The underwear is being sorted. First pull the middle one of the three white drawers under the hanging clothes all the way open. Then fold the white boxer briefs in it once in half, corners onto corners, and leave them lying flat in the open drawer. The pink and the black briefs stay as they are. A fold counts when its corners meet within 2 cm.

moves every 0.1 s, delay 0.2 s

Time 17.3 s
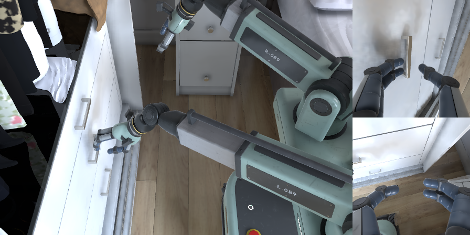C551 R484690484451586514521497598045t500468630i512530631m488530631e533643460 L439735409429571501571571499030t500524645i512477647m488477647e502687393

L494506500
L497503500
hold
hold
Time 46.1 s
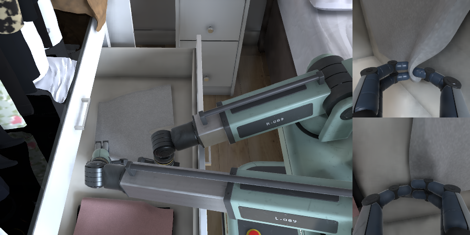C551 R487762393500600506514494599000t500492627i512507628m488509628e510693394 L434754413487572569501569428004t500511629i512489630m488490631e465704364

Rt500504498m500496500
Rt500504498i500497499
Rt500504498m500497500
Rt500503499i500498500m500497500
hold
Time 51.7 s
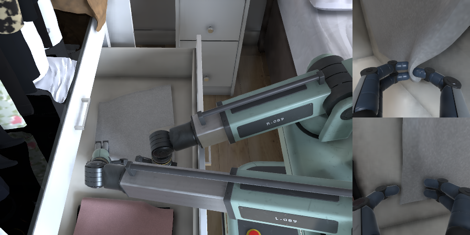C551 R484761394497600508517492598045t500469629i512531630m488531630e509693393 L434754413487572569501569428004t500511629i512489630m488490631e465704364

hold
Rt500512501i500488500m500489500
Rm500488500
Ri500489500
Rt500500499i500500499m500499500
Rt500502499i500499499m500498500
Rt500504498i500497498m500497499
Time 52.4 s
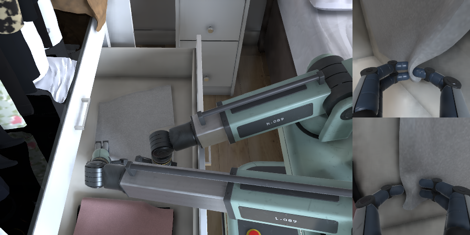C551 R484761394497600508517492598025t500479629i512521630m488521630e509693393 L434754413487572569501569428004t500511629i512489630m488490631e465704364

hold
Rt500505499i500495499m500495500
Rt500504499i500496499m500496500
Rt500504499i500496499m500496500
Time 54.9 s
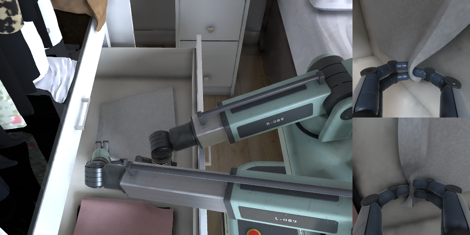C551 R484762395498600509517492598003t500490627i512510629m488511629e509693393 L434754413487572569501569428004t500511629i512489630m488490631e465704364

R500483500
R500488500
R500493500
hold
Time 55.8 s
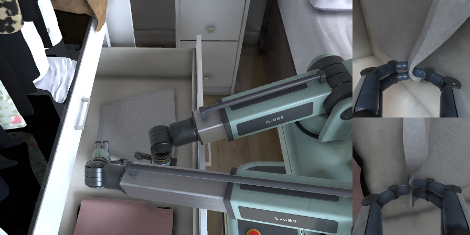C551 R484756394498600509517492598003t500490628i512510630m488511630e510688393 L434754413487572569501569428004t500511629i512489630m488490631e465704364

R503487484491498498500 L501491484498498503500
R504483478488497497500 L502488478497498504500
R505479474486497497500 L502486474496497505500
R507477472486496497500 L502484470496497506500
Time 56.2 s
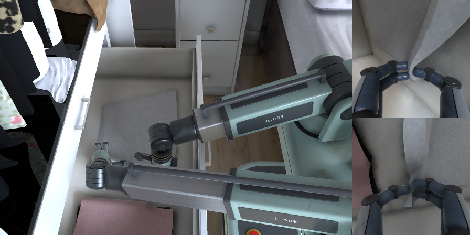C551 R485753391499600502515498599003t500490628i512510630m488511630e510687393 L435753410485573567501568427004t500511629i512489630m488490631e467702362

R507476470485496497500 L502484469496497507500
R506477472486496497500 L502485471496497506500
R505480475488497497500 L502487475496497505500
R504484480491498498500 L501489480497498504500
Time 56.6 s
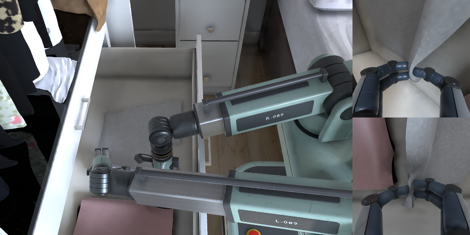C551 R487746381503599486511513598003t500490628i512510630m488511630e510681394 L435748400478574563499565424004t500511629i512489630m488490631e472697356

R503489486493499498500 L500492486498499503500
R502493492 L500495492499499502500
Rt500504498
hold
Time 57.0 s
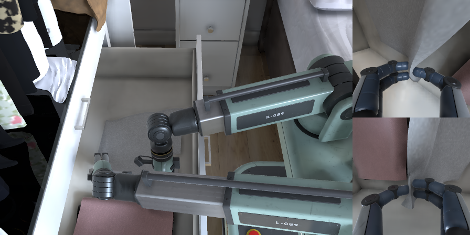C551 R489741375506597477510523597003t500490628i512510630m488511630e510678393 L436745394473575560498562422004t500511629i512490630m488490631e476693352

hold
Rm500496499
hold
R501500502 L500499502499500500500
R501500506m500495498 L500499505499500501500
R502500514499499500500 L501500511498499502500
R502499524498499500500i500496499 L501500518498498503500
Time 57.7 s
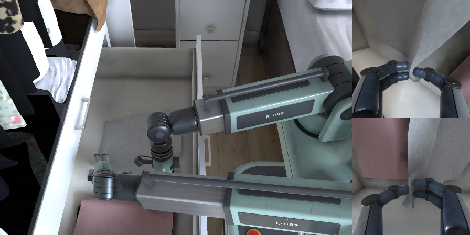C551 R489741374507597476510524597003t500490628i512510630m488511630e509678393 L436745393472575560498562421004t500511629i512490630m488490631e476693351

R503499535497499499500 L501501525497498504500
R503499546497499499500 L501501531496497505500
R503500554497499499500 L502501536496497506500
R504500559497499499500 L502501537496497507500
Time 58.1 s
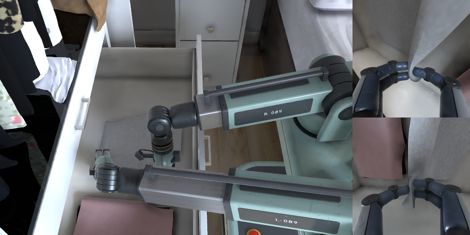C551 R489741381507596474509526596003t500490628i512510630m488510630e510678399 L436745398469576557498560420004t500511629i512490630m488490631e478693356

R504499561497499499500 L502501537496497507500
R504499562497499499500 L502501535495497507500
R504499563497499499500t500505498 L502501534495497506500
R504500563497499500500 L502501533496497506500
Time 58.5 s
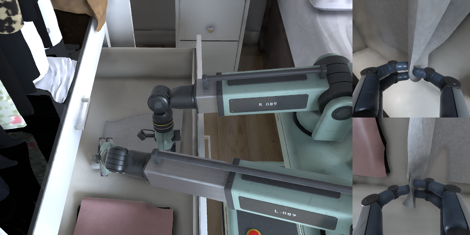C551 R490741399509595470508529595003t500490629i512509630m488510630e510679415 L436745409462576552496555417004t500511629i512490630m488490631e481693368

R504501563497499500500 L502502534496497506500
R503502562497499499500 L502503534496497506500
R503503562 L502504535496497506500
R503503560498500499500 L502505535496497505500
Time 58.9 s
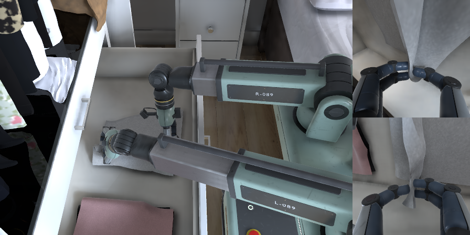C551 R491741419509594466507533594003t500490629i512510630m488510631e509679433 L436746420456576547496551414004t500511629i512490630m488490631e485694380

R503503556498500499500 L502505534497497505500
R503503548 L502505529497498504500
R503502538499499500500 L501504523498499504500
R502501527499499500500 L501503517
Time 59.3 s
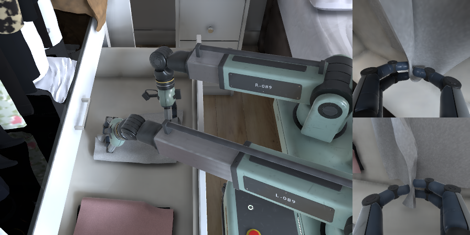C551 R491742439510592463507536593003t500490629i512509630m488510631e507681451 L436748431450576542496546411004t500511629i512490630m488490631e487696393

R502500518 L501502510499499502500
hold
hold
L500499500500500500500
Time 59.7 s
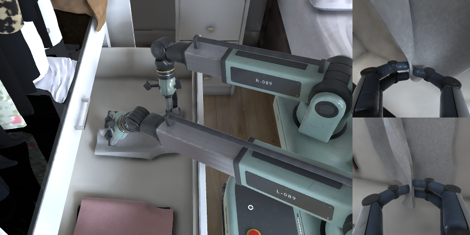C551 R492743449511592462507538592003t500490629i512509630m488510631e507682460 L436749438447575540495544410004t500511629i512490630m488490631e488697399

hold
hold
L499499500
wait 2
L498499499
hold
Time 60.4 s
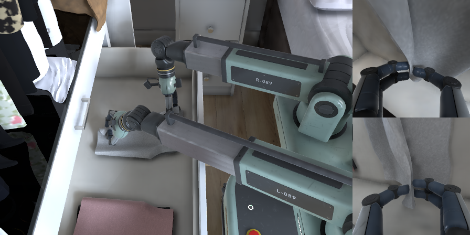C551 R492743450511592462507538592003t500490629i512509630m488510631e507682461 L436750438446575539496544410004t500511629i512489630m488490631e489698400

hold
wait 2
R501501502 L501500502
R501503504 L501502505
R502506507 L502505510
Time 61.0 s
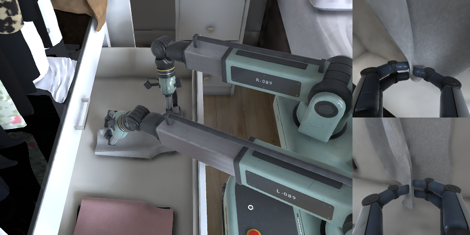C551 R492743450511592462507538592003t500490629i512509630m488510631e507682461 L436750438446575539496544410004t500511629i512489630m488490631e488698400

R504509510 L503508514
R505511512 L504510517
R505512513 L504511518501500500500
R504510511 L504509516
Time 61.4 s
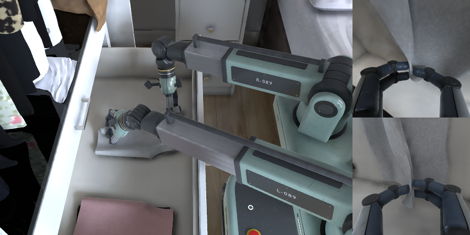C551 R492744452511592462507538592003t500490629i512509630m488510631e507684463 L436751440446575539496544410004t500511629i512489630m488490631e489699402

R503507508 L503506511
R502503505 L502503506
hold
L500499501
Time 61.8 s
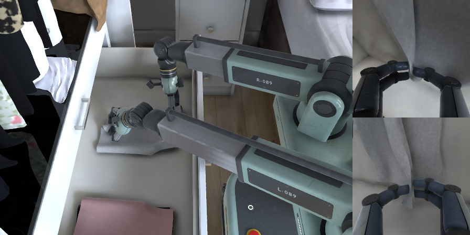C551 R494748456511592462507538592003t500490629i512509630m488510631e508687466 L437754446446575540496544410004t500511629i512489630m488490631e489702407

hold
hold
L500499500
hold
hold
L501499500
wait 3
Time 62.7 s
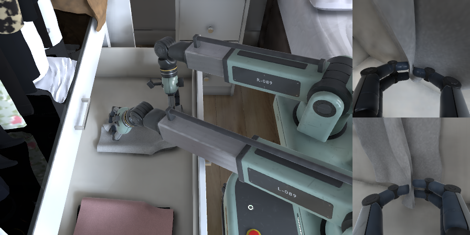C551 R494749457511592462507538592003t500490629i512509630m488510631e508687467 L438755447446575540496545411004t500511629i512489630m488490631e489702408

hold
Lt500502500i500498500m500498499
Lt500508501i500492501m500492500
Lt500513502i500488501m500487500
Lt500512501
Ri500496498 Lt500507500
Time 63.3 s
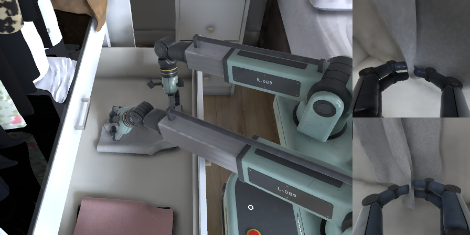C551 R494749457511592462507538592003t500490629i512509630m488510631e508687467 L438755447446575540496545411012t500515630i512486630m488487631e490702408

hold
hold
hold
hold
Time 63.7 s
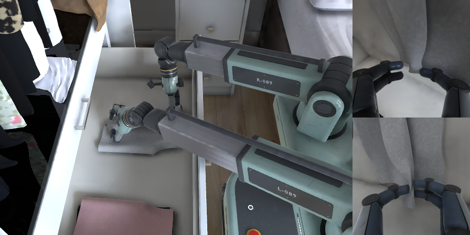C551 R494749457511592462507538592003t500490629i512510630m488510631e508687467 L438755447446574540496545411030t500524630i512477631m488478631e490702408

hold
R500500500 L500499500
R500500501 L500498501
hold
R500500501 L500497501
R500500501 L500497501
R500500501 L500497502
R500502503 L500498505
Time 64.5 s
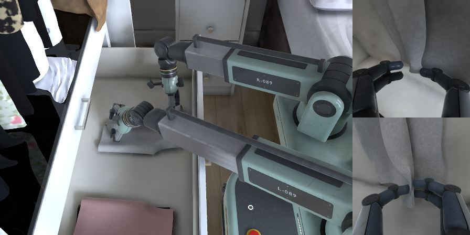C551 R494749457511592462507538592003t500490629i512510630m488510631e508688467 L438754447446575540496545411030t500524630i512477631m488477631e489702408

R501504505 L501498509500501500500
R501507507 L501498514500502501500
R502510509 L501498518500503501500
R502512510 L501498520500503501500
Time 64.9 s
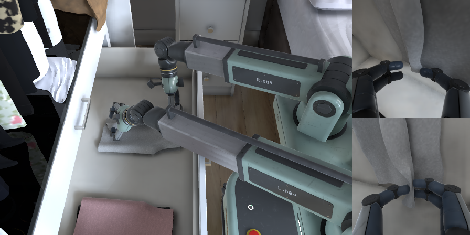C551 R494750458511592462507538592003t500490629i512510630m488510631e508688468 L438754449446575540496545411030t500524630i512477631m488477631e489702409

R502513511 L501498521500503501500
R502512511 L501498522500503501500
R502511511 L501498521500504501500
R502509509 L501498517
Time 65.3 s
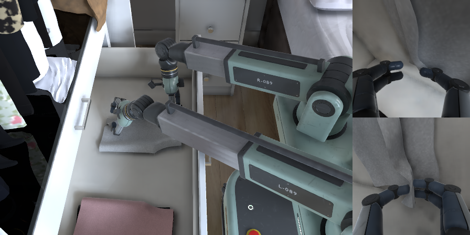C551 R494754461511592462507538592003t500490629i512510630m488510631e508692470 L438754455447574541492544411030t500524630i512477631m488477631e489702414

R501507507 L501499512
L501499507
hold
L500499501
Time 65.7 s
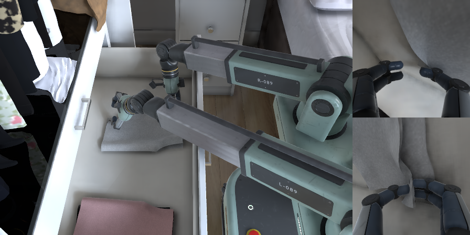C551 R495757464511592462507538592003t500490629i512510630m488510631e508695473 L438753461448574543489544411030t500524630i512477631m488477631e488702418

hold
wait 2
R500499500500501499500i500496498
Rt500498499i500502499m500502499
Rt500487502i500512500m500512500
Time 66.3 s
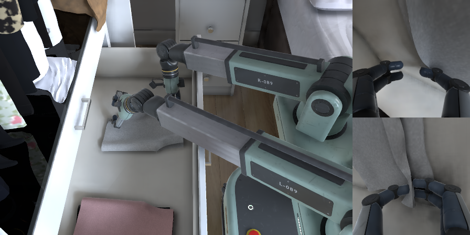C551 R495758465511592462507538592003t500490629i512510630m488510631e508695474 L438753462448574543489544411030t500524630i512477631m488477631e488702419

Rt500481501i500518500m500518500
Rt500481500i500517500m500517500
Rt500489499i500511500
hold
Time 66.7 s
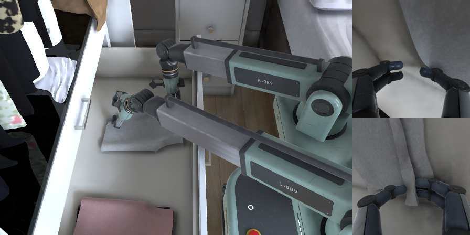C551 R495758465511592462508538592021t500480630i512518630m488519631e507695474 L438753462448574543489544411030t500524630i512477631m488477631e488702419

hold
Rt500500501
hold
hold
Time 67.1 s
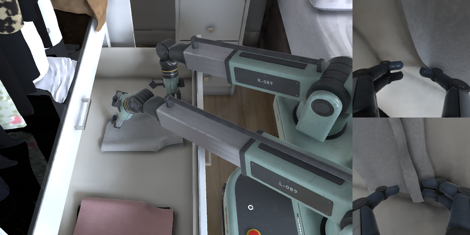C551 R495758465511592462508538592043t500469629i512529630m488529630e507695474 L438753462448574543489544411030t500524630i512477631m488477631e488702419

R500498501t500501500
hold
R500498502
R500498502
R500497502
R500497502
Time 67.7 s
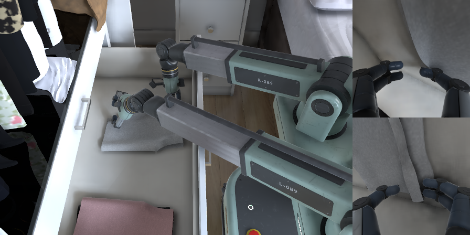C551 R495758465511592462508538592042t500470630i512529630m488529630e507695474 L438753462448574543489544411030t500524630i512477631m488477631e488702419

R500497502
R500496502
R500491502
R499484503
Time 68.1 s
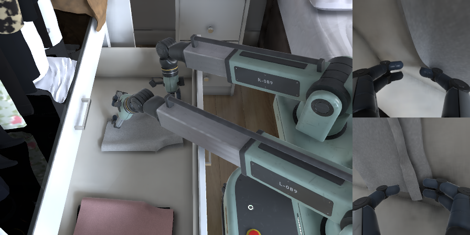C551 R495757466511592462508538592042t500470630i512529630m488529630e507694475 L438753462448574543489544411030t500524630i512477631m488477631e488702419

R497476504
R496470505
R495467505
R495468504
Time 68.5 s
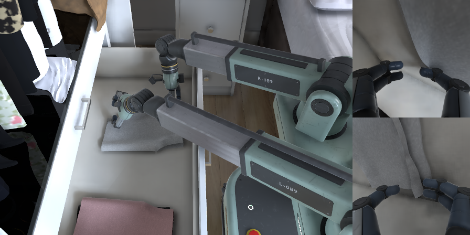C551 R495753467511592462508538592042t500470630i512529630m488529630e507691476 L438753462448574543489544411030t500524630i512477631m488477631e488702419

R496473503
R497480502
R498488501
hold
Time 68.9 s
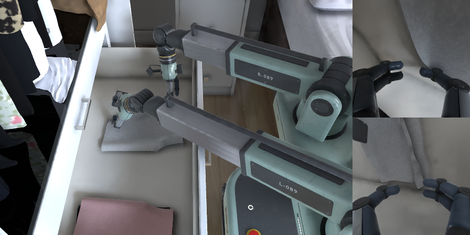C551 R493743468511592462508537592042t500470630i512529630m488529630e506683477 L438753462448574543489544411030t500524630i512477631m488477631e488702419

hold
hold
Rt500501500i500499500m500499500
Rt500505500i500495500m500495500 L501495499
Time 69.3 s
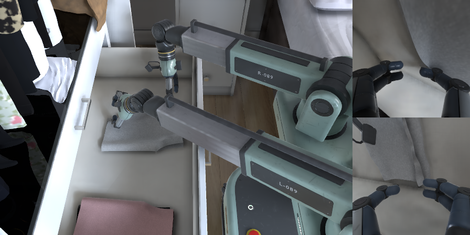C551 R492740469511592462508538592042t500470630i512529630m488529630e505681477 L438753462448574543489544411030t500524630i512477631m488477631e488702419

R500499499 L502491497
R501502494503499500500i500495500m500495500 L505483492
R502505487505499500500t500500499i500499500m500499500 L507476485500501500500
R504511475510498499500t500504497i500496498m500496498 L511470472
R506516464514497499500t500499499i500499500m500499500 L515466459499502501500
